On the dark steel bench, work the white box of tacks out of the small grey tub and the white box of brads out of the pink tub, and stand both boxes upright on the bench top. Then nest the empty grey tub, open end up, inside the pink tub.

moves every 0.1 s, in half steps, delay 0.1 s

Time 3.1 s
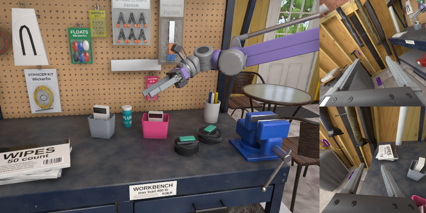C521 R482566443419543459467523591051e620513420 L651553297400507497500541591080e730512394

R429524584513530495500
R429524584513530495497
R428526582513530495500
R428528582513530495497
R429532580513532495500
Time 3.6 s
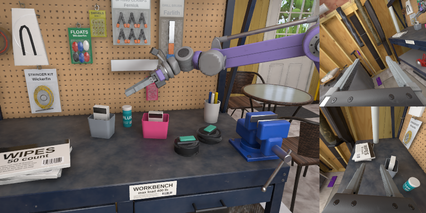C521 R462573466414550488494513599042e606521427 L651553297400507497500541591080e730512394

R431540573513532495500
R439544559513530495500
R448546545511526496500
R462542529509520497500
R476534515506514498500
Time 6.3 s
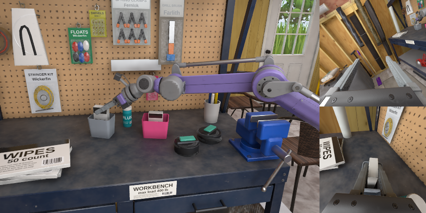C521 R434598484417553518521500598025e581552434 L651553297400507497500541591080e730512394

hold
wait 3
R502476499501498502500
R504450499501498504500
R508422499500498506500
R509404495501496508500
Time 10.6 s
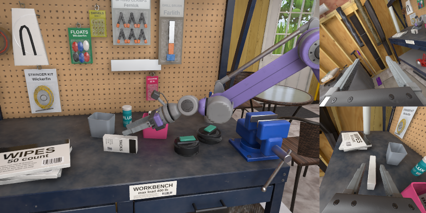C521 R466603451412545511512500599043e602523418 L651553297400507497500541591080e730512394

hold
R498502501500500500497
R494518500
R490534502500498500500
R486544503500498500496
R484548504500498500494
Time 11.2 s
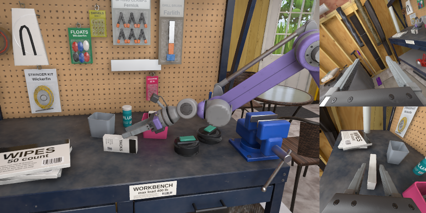C521 R465608451411545510512500599037e598526419 L651553297400507497500541591080e730512394

R488542502
R492530501
R496514500
R500504500
hold
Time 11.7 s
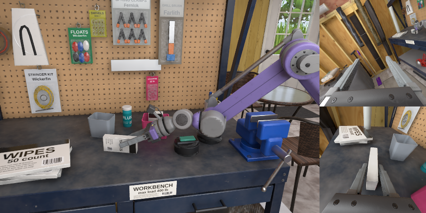C521 R462616451411545510511500599034e594530420 L651553297400507497500541591080e730512394

R500500500500500500493
hold
hold
hold
hold
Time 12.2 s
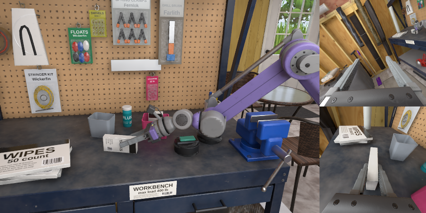C521 R462616451411545510511500599027e594530420 L651553297400507497500541591080e730512394

hold
R500500500500500500497
hold
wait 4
R506480498502500495500
R511460496505496490500
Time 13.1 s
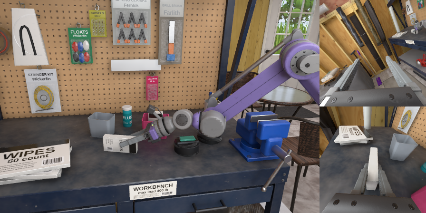C521 R463615451412546510511499599025e595529420 L651553297400507497500541591080e730512394

R517460489508492480500
R523468487511488472500
R523478487512488470500
R523484487512488470500
R523486487512486468500
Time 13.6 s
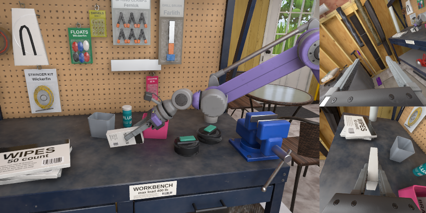C521 R469607448425566507499488599025e603522417 L651553297400507497500541591080e730512394

R523486487512486468500
R523488487510486469500
R525490487510486469500
R526490488512486468500
R526490488511486466500
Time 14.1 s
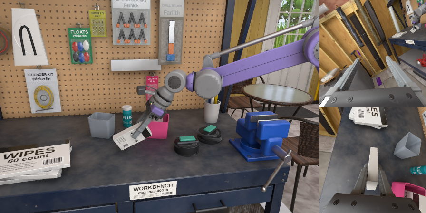C521 R475604445447585507481481596025e604521416 L651553297400507497500541591080e730512394

R525490487509486467500
R527490486510488469500
R527492488510488469500
R527492488509486467500
R529494487509486467500
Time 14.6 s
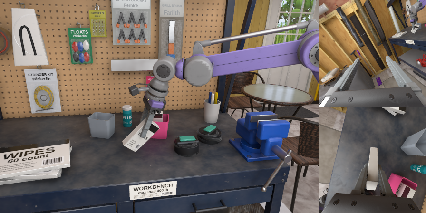C521 R483601441475596510463481591025e599525415 L651553297400507497500541591080e730512394

R529494487509488467500
R531494486509488467500
R531496486509488467500
R531498486509488467500
R531500486510490464500
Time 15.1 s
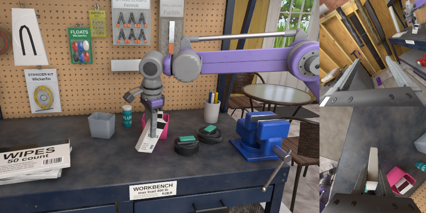C521 R491600438504598517447487584025e592531413 L651553297400507497500541591080e730512394

R529504487510492464500
R526506490509492467500
R521508494507494472500
R514510497506494476500
R508510499506496481500
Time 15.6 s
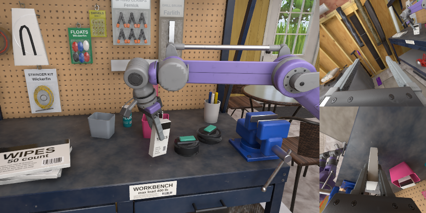C521 R498602435530592526439497579025e583542411 L651553297400507497500541591080e730512394

R504508499503498486500
R502506499502500493500
hold
hold
hold
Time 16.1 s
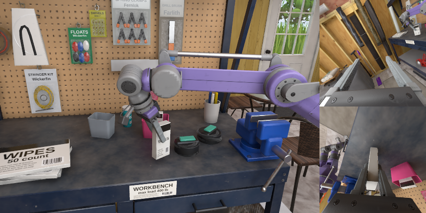C521 R498603435536589528439500579025e580547411 L651553297400507497500541591080e730512394

R500510500
R500520500
R500522500
R500518500
R500512500
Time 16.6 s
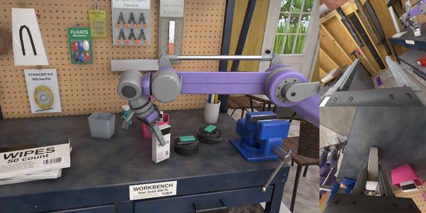C521 R498607435536589528439500579025e580547411 L651553297400507497500541591080e730512394

R500506500500500500524
hold
hold
hold
hold
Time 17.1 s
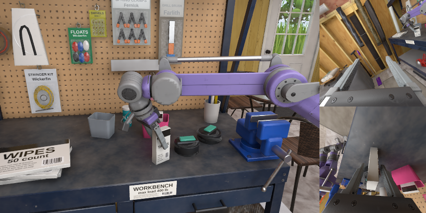C521 R498608435536589528439500579049e580547411 L651553297400507497500541591080e730512394

hold
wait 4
R497476499
R497446499
R503420501499500503500
R507410508498502505500
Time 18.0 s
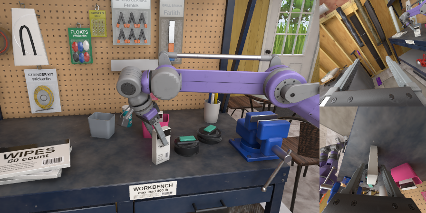C521 R498600435536589528439500579049e580547411 L651553297400507497500541591080e730512394

R507422531495508515500
R507446553493514526497
R508466563490518531500
R513474563491518533500
R515476563491516533500
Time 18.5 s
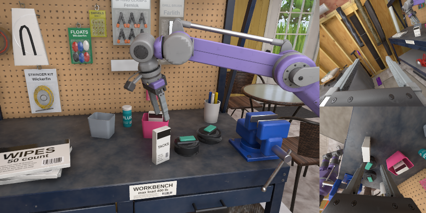C521 R500584447519596519449494586046e592532417 L651553297400507497500541591080e730512394

R515476563491516533500
R514476565490516531500
R514476565490516531497
R513478563491516533500
R511480560493516533500
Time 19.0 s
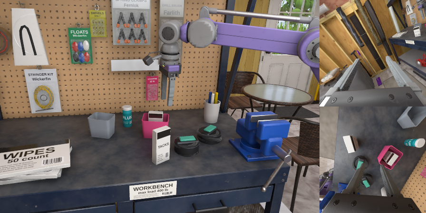C521 R504577464491599509465489593043e608519422 L651553297400507497500541591080e730512394

R510486556492516531500
R506494551490518531500
R504504545491518533500
R502512540491516533500
R500520534490516531500
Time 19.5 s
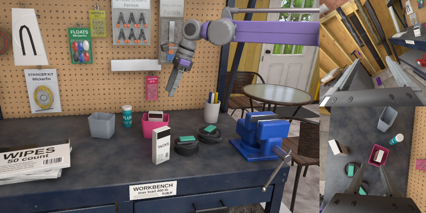C521 R506576478462593504485489598043e620513422 L651553297400507497500541591080e730512394

R498528529490516531500
R493536522490516531500
R492542518492516531500
R493544511493514526500
R494540507493512522500
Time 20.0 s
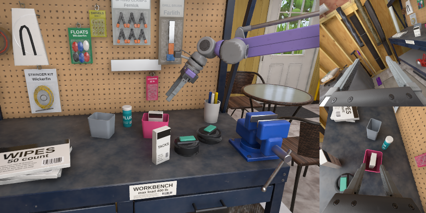C521 R505585485438578504502496600043e624511422 L651553297400507497500541591080e730512394

R492532503495508517500
R496524500498506511500
R497514499498504505500
hold
R500500500500500500500
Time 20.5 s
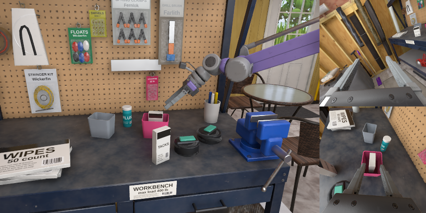C521 R503592485429570506509500600043e623512423 L651553297400507497500541591080e730512394

hold
R498502501500500500496
R484516502500498500500
R467530502500496500494
R455538504500496500500
R453542505
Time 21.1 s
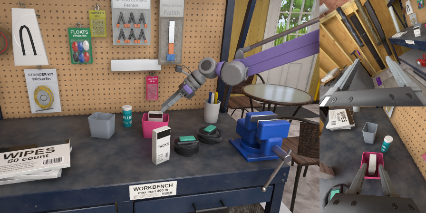C521 R497597486429570505506500600037e617515427 L651553297400507497500541591080e730512394

R463536503
R475524501
R487510500
R496504500
hold
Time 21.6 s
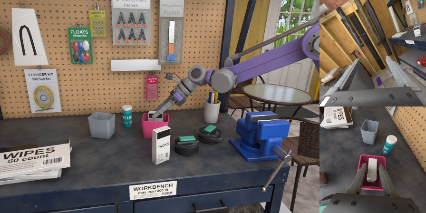C521 R491603486429570504506500600037e611519430 L651553297400507497500541591080e730512394

R500500500500500500490
hold
hold
hold
hold
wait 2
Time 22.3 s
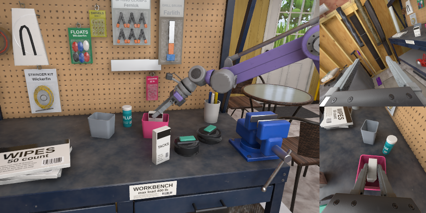C521 R491603486429570504506500600027e611519430 L651553297400507497500541591080e730512394

hold
R500500500500500500497
hold
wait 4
R500474500
R499448498
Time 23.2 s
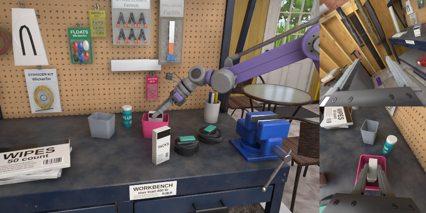C521 R491601486429570504506500600025e612518429 L651553297400507497500541591080e730512394

R499422496
R493406494
R472418476
R448446453
R430480437
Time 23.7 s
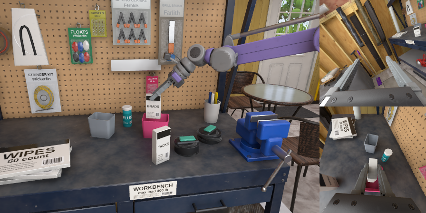C521 R485581481429571504506500600025e615516425 L651553297400507497500541591080e730512394

R423506430
R420520429
R423522430
R426528433
R432538438
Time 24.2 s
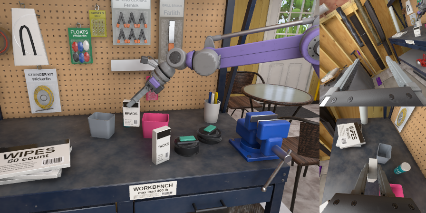C521 R464585462429571504506500600025e603522422 L651553297400507497500541591080e730512394

R448550453
R467554469
R484548485
R493536494
R499518498
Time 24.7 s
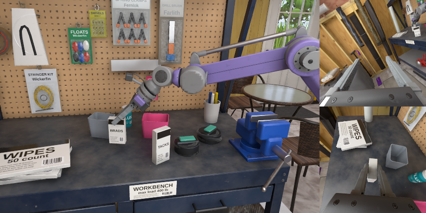C521 R456598454429570504506500600025e596529421 L651553297400507497500541591080e730512394

hold
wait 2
R500500500
R500506500
R500516500
R500522500
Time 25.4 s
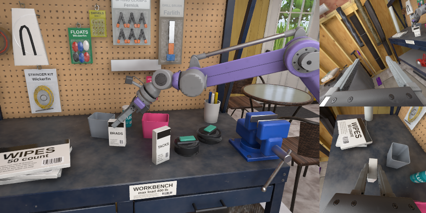C521 R456600454429570504506500600025e595529421 L651553297400507497500541591080e730512394

R500522500
R500516500
R500508500
R500502500500500500525
hold
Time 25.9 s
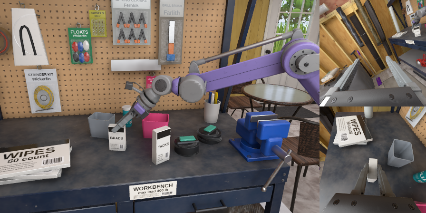C521 R456604454429570504506500600025e594530422 L651553297400507497500541591080e730512394

hold
hold
hold
hold
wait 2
R506480500
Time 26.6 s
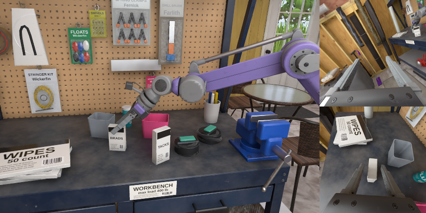C521 R456604454429570504506500600050e594530422 L651553297400507497500541591080e730512394

R510458503500500500495
R496444518503504503500
R476442539505508507494
R455460557506510511500
R441482566509512512496
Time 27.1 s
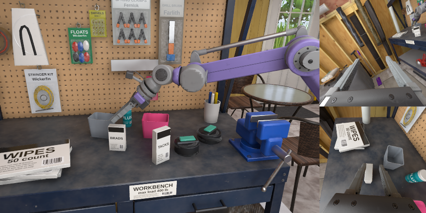C521 R453592460427568509510498599039e594530423 L651553297400507497500541591080e730512394

R444498561507512512500
R453506547507510512500
R467512531506508511500
R478514517505506507500
R490510508
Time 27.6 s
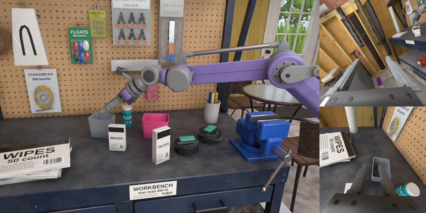C521 R441593473422560519520494598035e586541427 L651553297400507497500541591080e730512394

hold
hold
hold
R488514502500500500493
R477526506
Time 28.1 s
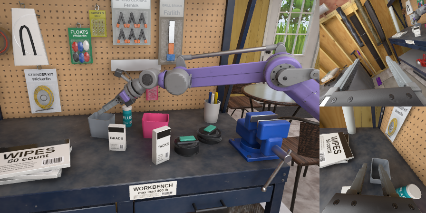C521 R439594474422559520520493598035e585542428 L651553297400507497500541591080e730512394

R475536507
R477538506
R484534504500500500493
R492526501
R498514501500500500495
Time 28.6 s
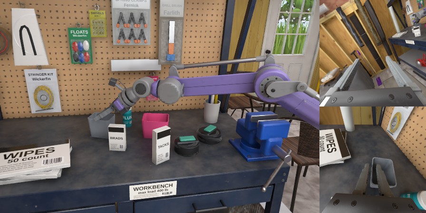C521 R434603475422559520520493598021e580551430 L651553297400507497500541591080e730512394

hold
hold
R500500500500500500494
hold
R500500500500500500497
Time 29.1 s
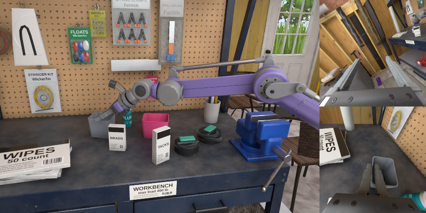C521 R434604475422559520520493598010e580551430 L651553297400507497500541591080e730512394

hold
R500500500500500500497
hold
R500500500
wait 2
R519482499500498500504
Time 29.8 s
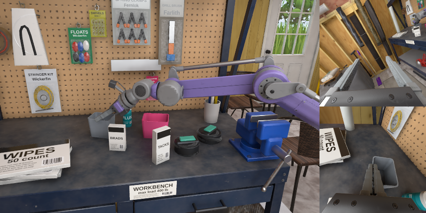C521 R434604475422559520520493598001e580551430 L651553297400507497500541591080e730512394

R539462501
R561442503500496500500
R573432503500494500500
R582428504500492500500
R586434502500492500500
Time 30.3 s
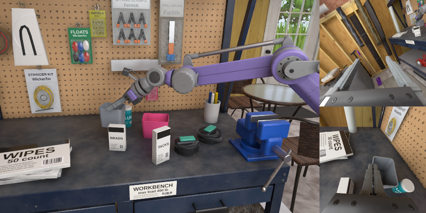C521 R451589476421559517516493598002e594531427 L651553297400507497500541591080e730512394

R593446504500492500500
R597458502499492498500
R602476505499492498500
R602490505500494500500
R591502503500494500500
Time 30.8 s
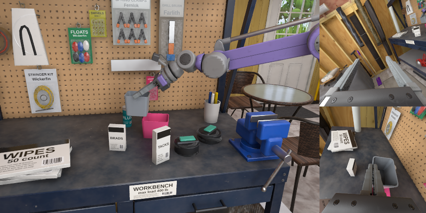C521 R478579477420559511509493599002e615515422 L651553297400507497500541591080e730512394

R577510501499494498500
R556514503
R537516501500498500500
R518510502
hold
